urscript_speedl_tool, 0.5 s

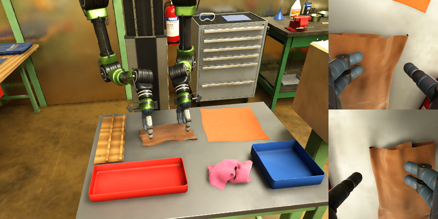R -92 652 843, 2 98 -19, -21 19 96, 65, tips 0 -42 145, 12 40 147, -12 40 146. L 67 653 886, 3 98 -19, 23 -19 -95, 63, tips 0 41 145, 12 -39 147, -12 -39 147. Base. Camera 1560, -2 54 84, 100 4 0

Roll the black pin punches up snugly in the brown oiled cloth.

speedl(in_tool([0.000, 0.032, -0.007, -0.11, -0.01, -0.04]), a=5) # right
rq_move(86) # right
set_thumb([0.000, -0.008, 0.000]) # right
set_index([0.000, 0.009, 0.000]) # right
set_middle([0.000, 0.009, 0.000]) # right
speedl(in_tool([0.004, -0.038, -0.009, 0.12, 0.02, -0.02]), a=5) # left
rq_move(94) # left
set_thumb([0.000, 0.007, 0.000]) # left
set_index([0.000, -0.009, 0.000]) # left
set_middle([0.000, -0.009, 0.000]) # left
set_base([0.000, 0.000, 0.000])
